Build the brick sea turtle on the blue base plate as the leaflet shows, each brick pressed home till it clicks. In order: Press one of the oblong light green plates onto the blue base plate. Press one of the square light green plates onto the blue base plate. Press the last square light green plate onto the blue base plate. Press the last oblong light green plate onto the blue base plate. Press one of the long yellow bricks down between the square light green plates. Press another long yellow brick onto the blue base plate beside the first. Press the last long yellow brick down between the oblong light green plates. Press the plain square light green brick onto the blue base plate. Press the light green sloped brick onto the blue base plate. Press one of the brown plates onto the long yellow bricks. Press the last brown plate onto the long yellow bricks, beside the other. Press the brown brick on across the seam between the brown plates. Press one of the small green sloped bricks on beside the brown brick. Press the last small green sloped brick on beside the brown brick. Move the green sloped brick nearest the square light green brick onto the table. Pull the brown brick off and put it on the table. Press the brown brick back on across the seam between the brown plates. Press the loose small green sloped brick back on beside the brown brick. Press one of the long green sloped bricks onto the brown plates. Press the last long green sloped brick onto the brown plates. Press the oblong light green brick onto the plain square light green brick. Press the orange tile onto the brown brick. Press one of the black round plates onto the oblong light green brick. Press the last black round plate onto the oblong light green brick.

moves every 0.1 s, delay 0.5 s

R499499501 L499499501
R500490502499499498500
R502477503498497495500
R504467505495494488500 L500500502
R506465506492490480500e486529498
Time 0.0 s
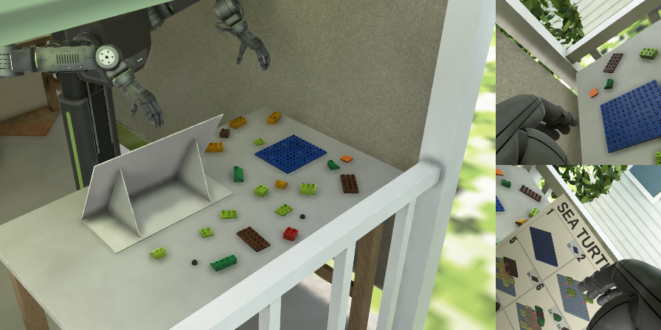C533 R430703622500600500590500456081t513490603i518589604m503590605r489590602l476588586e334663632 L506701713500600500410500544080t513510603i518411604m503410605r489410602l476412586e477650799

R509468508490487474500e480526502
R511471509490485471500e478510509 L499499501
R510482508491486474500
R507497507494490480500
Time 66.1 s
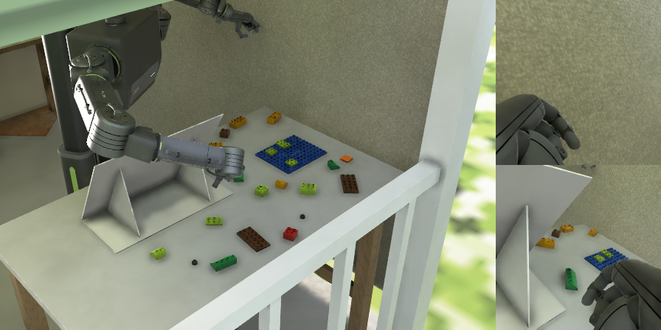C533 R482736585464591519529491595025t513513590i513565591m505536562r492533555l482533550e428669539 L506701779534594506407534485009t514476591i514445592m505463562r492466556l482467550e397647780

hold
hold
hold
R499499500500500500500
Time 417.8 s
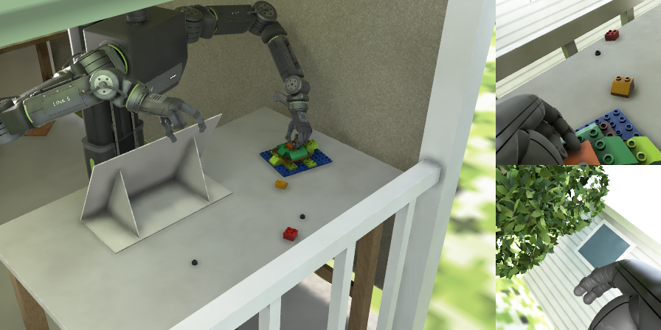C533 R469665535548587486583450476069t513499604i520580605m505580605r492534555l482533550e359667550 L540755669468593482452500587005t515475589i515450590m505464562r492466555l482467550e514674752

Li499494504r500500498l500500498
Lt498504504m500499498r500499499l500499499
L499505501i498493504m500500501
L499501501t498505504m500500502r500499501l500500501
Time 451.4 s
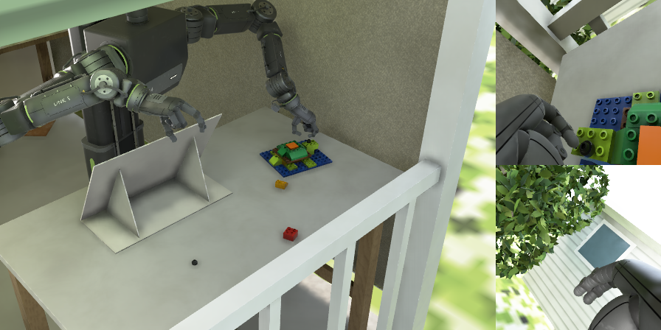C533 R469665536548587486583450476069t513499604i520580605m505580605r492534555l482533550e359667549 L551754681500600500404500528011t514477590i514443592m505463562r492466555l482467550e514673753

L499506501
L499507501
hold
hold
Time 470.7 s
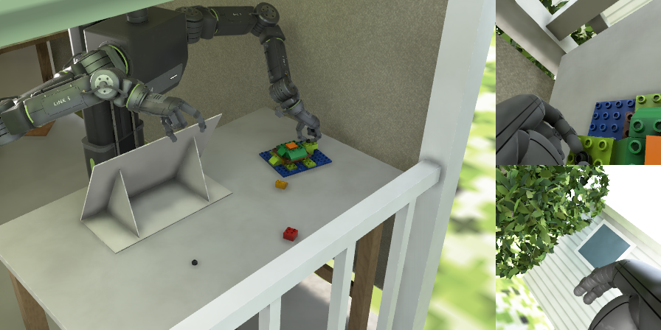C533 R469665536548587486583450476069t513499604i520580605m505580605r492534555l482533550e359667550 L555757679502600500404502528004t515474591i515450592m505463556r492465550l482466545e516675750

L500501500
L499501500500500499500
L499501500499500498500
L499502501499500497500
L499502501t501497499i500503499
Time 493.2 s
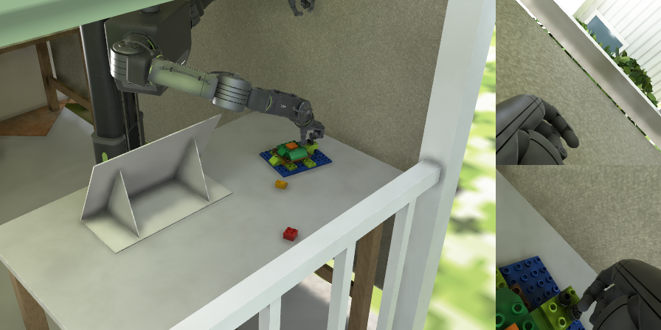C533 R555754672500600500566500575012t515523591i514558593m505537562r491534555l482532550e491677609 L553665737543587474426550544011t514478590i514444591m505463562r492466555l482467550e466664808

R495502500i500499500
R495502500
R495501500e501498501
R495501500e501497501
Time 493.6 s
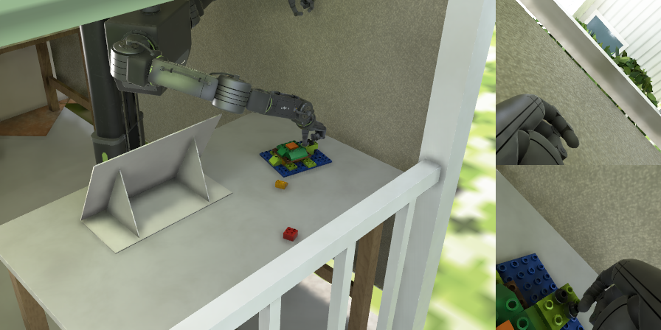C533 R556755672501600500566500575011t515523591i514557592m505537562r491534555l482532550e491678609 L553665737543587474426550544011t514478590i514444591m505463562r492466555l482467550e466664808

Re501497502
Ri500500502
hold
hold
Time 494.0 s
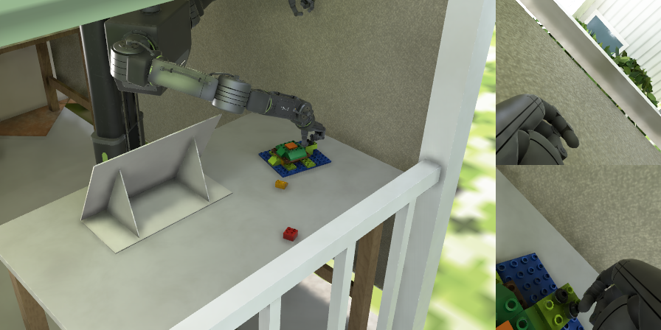C533 R555755672501600500566500575011t515523591i514556591m505537562r491534555l482532550e491677609 L553665737543587474426550544011t514478590i514444591m505463562r492466555l482467550e466664808

hold
R498497499
R498493499500501500500t499498500i499502502
R499491500499506501500i499503501e501494500
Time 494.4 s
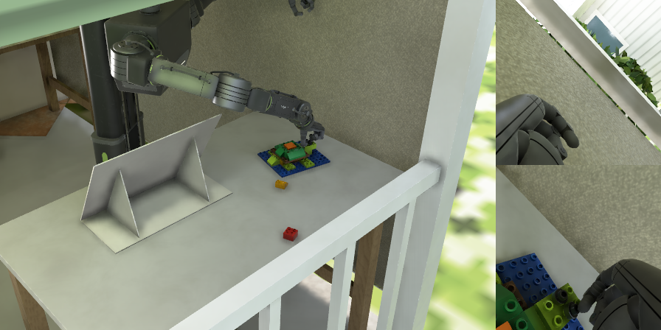C533 R554755672501600500566500575011t515523591i515556591m505537562r491534555l482532550e491676609 L553665737543587474426550544011t514478590i514444591m505463562r492466555l482467550e466664808

R500491501499513503500e502494503
R500494503498517504500i500501499e504494509
R500496503498519504500e504497510
R500499503498519504500e503503510
R500499502498519504500
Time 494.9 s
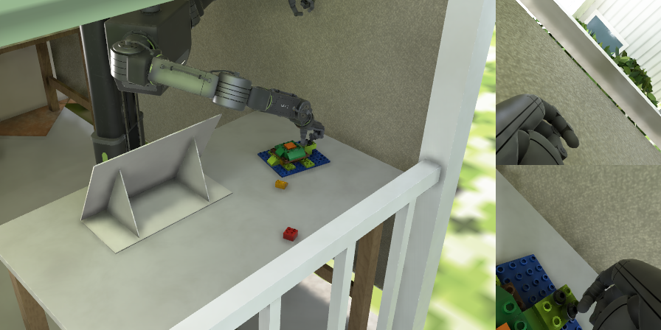C533 R554753672500600500568500574013t514522591i514558593m505537562r491534555l482532550e492675609 L553665737543587474426550544011t514478590i514444591m505463562r492466555l482467550e466664808

R500499502498519504500
R500499502498519504500
R500499502498518505500
R500499502498518505500
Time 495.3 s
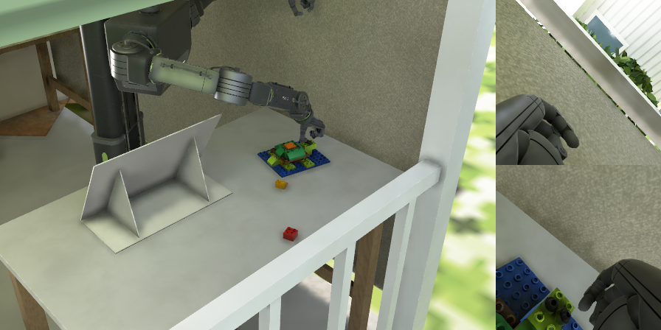C533 R555752673495600498580505559014t514521591i514559592m505537562r491534555l482532550e492673610 L553665737543587474426550544011t514478590i514444591m505463562r492466555l482467550e466664808

R500499502498518505500
R500499502498519504500
R501499502497519504500e501510515
R500500502497518504500
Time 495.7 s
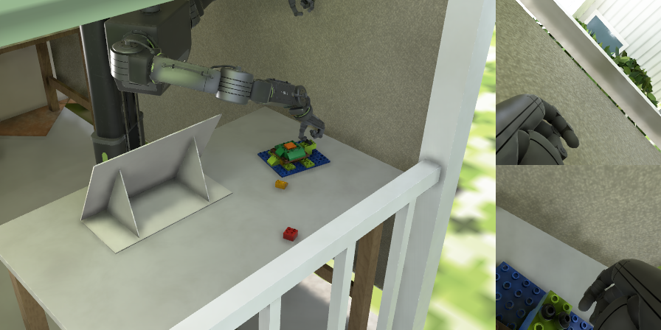C533 R555752674489599498591511539014t514521591i514559592m505537562r491534555l482532550e493674614 L553665737543587474426550544011t514478590i514444591m505463562r492466555l482467550e466664808

R500505501498512503500e498517510
R499509500e498517507
R499510500e496517503
R499509499e497513503
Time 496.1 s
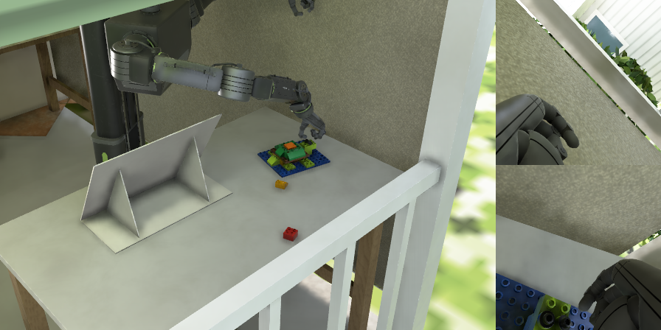C533 R555752675482598499597518514014t514521591i514559592m505537562r491534555l482532550e494675619 L553665737543587474426550544011t514478590i514444591m505463562r492466555l482467550e466664808

R498507499e497511502
R498504500e498510502
hold
hold
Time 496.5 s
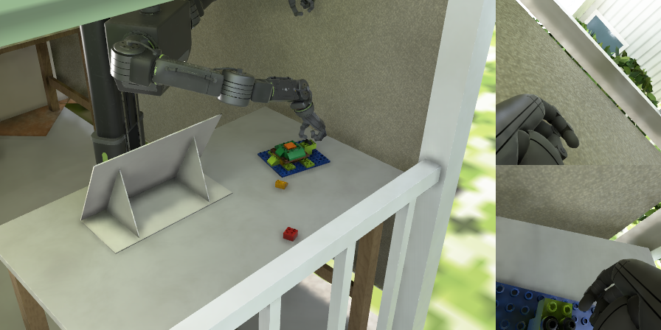C533 R556754676479598499598521503014t514521591i514559592m505537562r491534555l482532550e494680622 L553665737543587474426550544011t514478590i514444591m505463562r492466555l482467550e466664808

hold
Rt501503500i501497500
Rt501505500i501495500
Ri500497500
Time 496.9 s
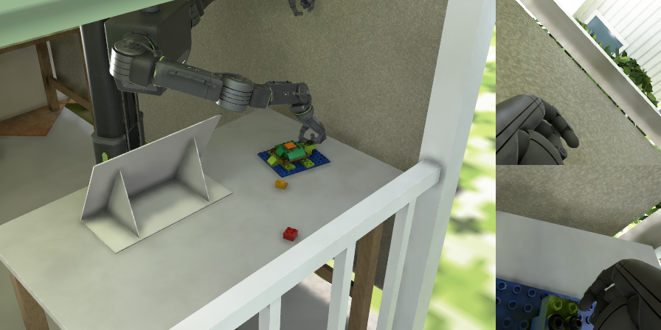C533 R555757676479598499598521503014t514521591i514559592m505537562r491534555l482532550e493683622 L553666737543587474426550544011t514478590i514444591m505463562r492466555l482467550e466664808

Ri500501500
Rt500498499i500499499
Rt500499498i501496498m500500499r500500499
Rt500501498i501494498m500500497r500500497l501500498
Rt500502499
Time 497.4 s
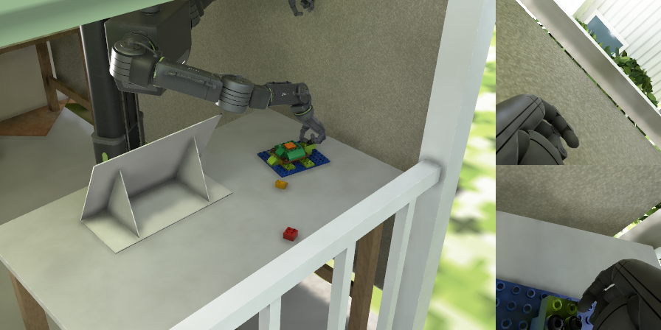C533 R555756676479598499598521503009t515525591i514556592m505537562r491534555l482532550e493684622 L553665737543587474426550544011t514478590i514444591m505463562r492466555l482467550e466664808

Rt500503500i500497500m500500497l501500498
Ri500497500m500500497r500500498l500500498
Rt500503500r500500498l500500498
Rt500503499i500497499m500500497r500500498
R499500499t500504499r500500498l500501498
Ri500498500m500500498
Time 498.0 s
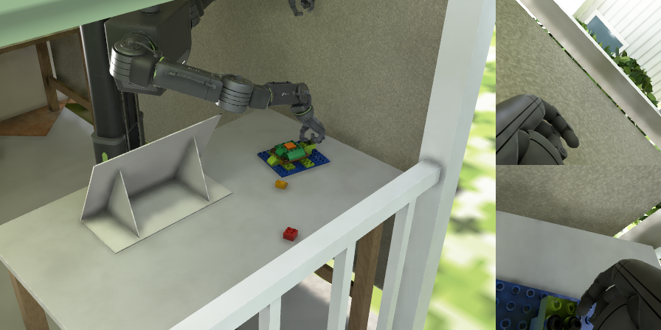C533 R555757676479598499598521503006t515525589i515551590m505537560r492534553l483533548e493684622 L553665737543587474426550544011t514478590i514444591m505463562r492466555l482467550e466664808

Ri500498500m500501498r500501498
Rt500504499l500501499
Ri500497500
Rr500501499
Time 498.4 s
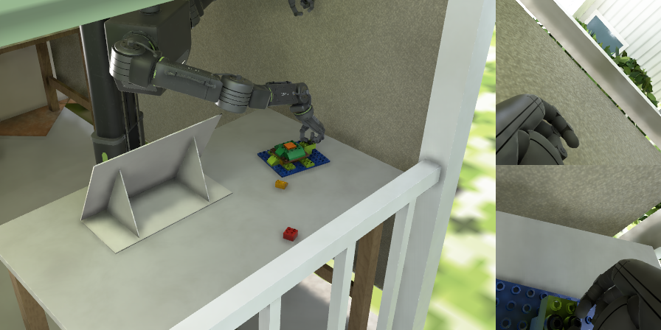C533 R555756676479598499598521503003t515527590i516548590m505537556r492534551l482533546e493684622 L553665737543587474426550544011t514478590i514444591m505463562r492466555l482467550e466664808

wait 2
R498500499497500495500e499504499
R497500500494500490500e498507498
R496500500492500487500e497510498
R496500501491500486500e496513500
R496500501490500486500e495515502
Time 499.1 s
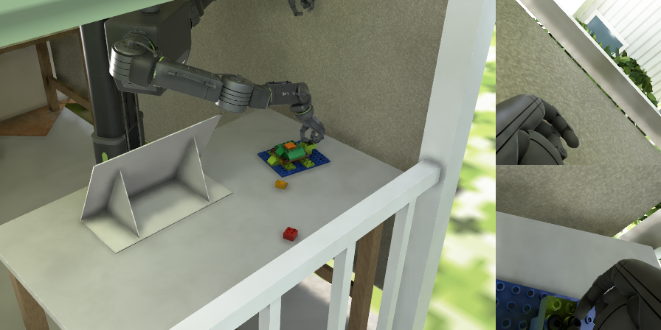C533 R556756676479598499598521503003t514527591i516547591m505538554r492535548l482534544e493683622 L553665737543587474426550544011t514478590i514444591m505463562r492466555l482467550e466664808

R496500501491500486500e495517504
R497500501494500490500e495515503
R498501500497500495500
hold
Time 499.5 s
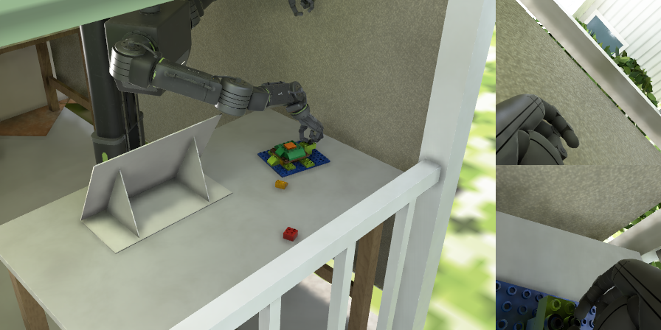C533 R555756675492599491600508502003t514527590i515548591m505538554r492535548l482534544e492686621 L553665737543587474426550544011t514478590i514444591m505463562r492466555l482467550e466664808

hold
hold
R499502500e498507503
R498503500e496510502
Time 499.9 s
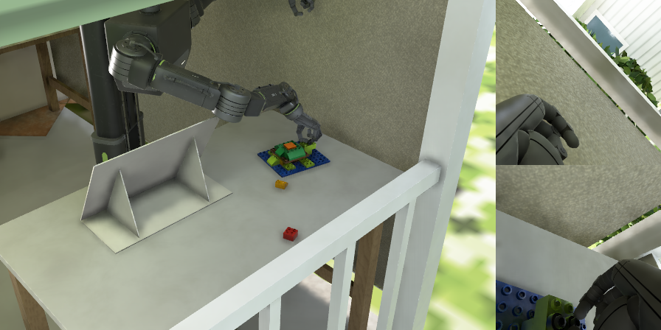C533 R555756676505598482600496502003t514527590i515548591m505538554r492535548l482534544e490691621 L553665737543587474426550544011t514478590i514444591m505463562r492466555l482467550e466664808

R498504500e496511502
Re496510502
R498504499
hold
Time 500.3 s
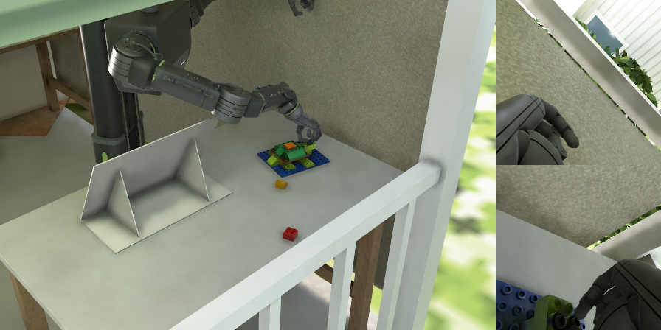C533 R555756676505598482600495502003t514527590i515548591m505538554r492535548l482534544e490691621 L553665737543587474426550544011t514478590i514444591m505463562r492466555l482467550e466664808

hold
R498503500
hold
hold
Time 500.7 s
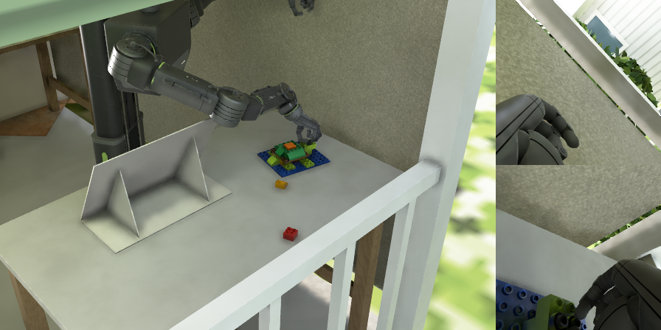C533 R555756676505598482600495502003t514527590i516547591m505538554r492535548l482534544e489694622 L553665737543587474426550544011t514478590i514444591m505463562r492466555l482467550e466664808

Rt502505498e503495502
Re508484504
Re511472505
Re512468509
Re512465513
Re509469513
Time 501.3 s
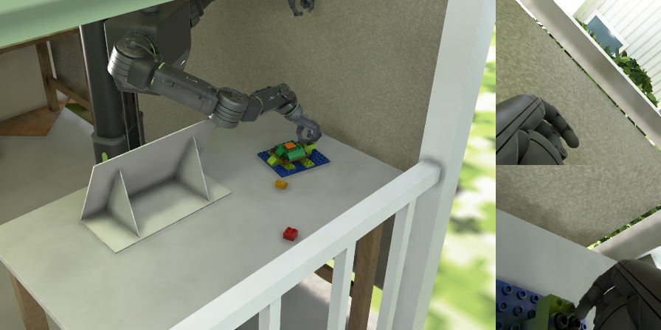C533 R555757676505598482600495502004t514526590i516547590m505538554r492535548l482534544e489694622 L553666737543587474426550544011t514478590i514444591m505463562r492466555l482467550e466664808

hold
hold
hold
hold
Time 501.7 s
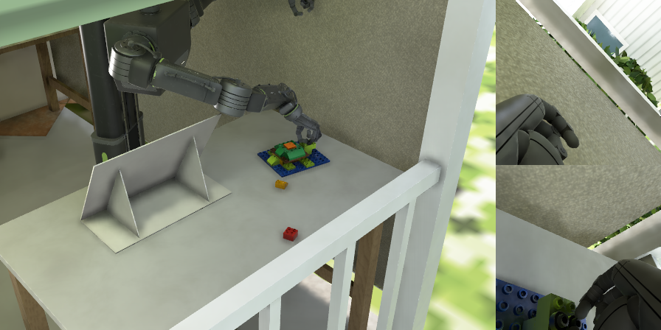C533 R555757676505598482600495502004t514526590i516547590m505538554r492535548l482534544e492687623 L553665737543587474426550544011t514478590i514444591m505463562r492466555l482467550e466664808

hold
R499500499t501504499i500499500
R499498498t500501500
Rt500499500i500501500e499505498
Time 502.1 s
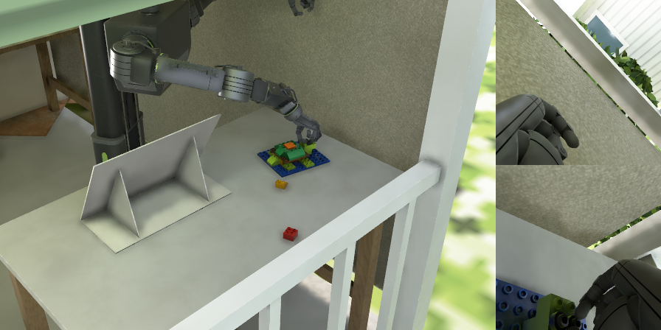C533 R555757676505598482600495502004t514526590i516547590m505538554r492535548l482534544e494679626 L553665737543587474426550544011t514478590i514444591m505463562r492466555l482467550e466664808

R499497499t500498500
R498497499t500497500i500503500e498508497
R498495499i499504501m500499503r500500502l500500501e498507496
R498491499t500494500i499509501m500500505e498505494
R499487499t500499500i499505501m500500505r500499505l500499505e499502494
R499479499502496500500t500495500i499509501m500500505e499498487
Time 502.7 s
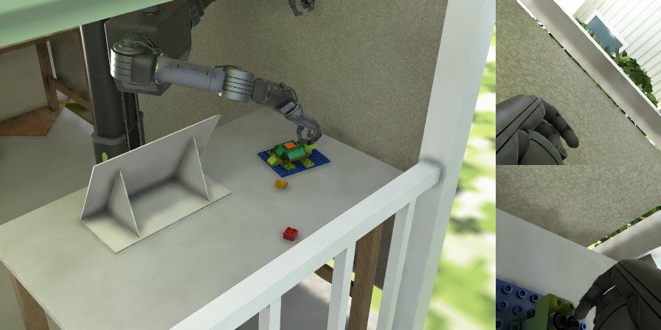C533 R555756676505598482600495502004t514526591i516548590m505538554r492535548l482534544e494679625 L553665737543587474426550544011t514478590i514444591m505463562r492466555l482467550e466664808

R499471500504491501500t499491500i499511500m500499504r500500503e497495478
R496462499505487502500t498487502i498516503r500500502
R493455498506485503500t499484508i499517509l501500501
R489449499507484504500t499484512i499518513
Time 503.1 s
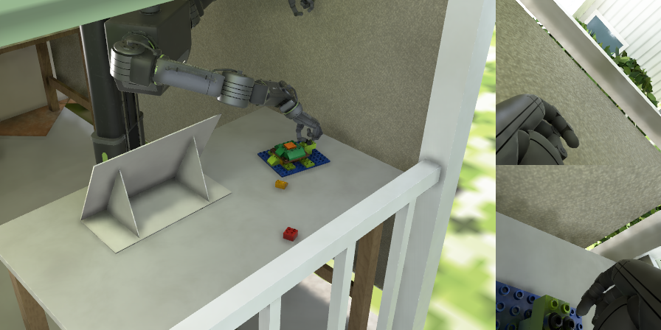C533 R555754675505598482600495502013t514521591i515555591m505537558r492535551l482534546e494681622 L553665737543587474426550544011t514478590i514444591m505463562r492466555l482467550e466664808

R486446500507484504500t501483510i500517508r500500501
R481446501507485504500t501487505e494470473
R478449501506487503500t500493501e494470477
R476456502505489503500t499496500
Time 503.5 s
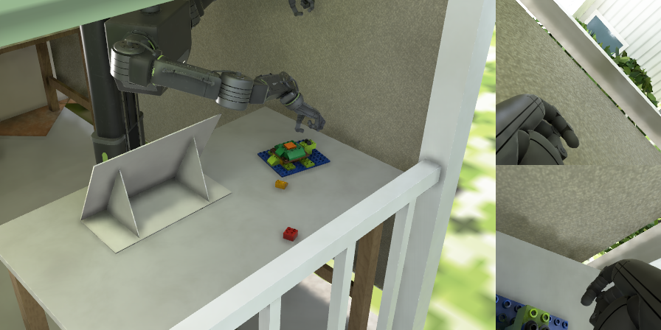C533 R554742676505599488599497515032t513509594i513572596m505536562r492534554l482533549e493677614 L553665737543587474426550544011t514478590i514444591m505463562r492466555l482467550e466664808

R478465502503491502500
R484479501502495502500
hold
hold
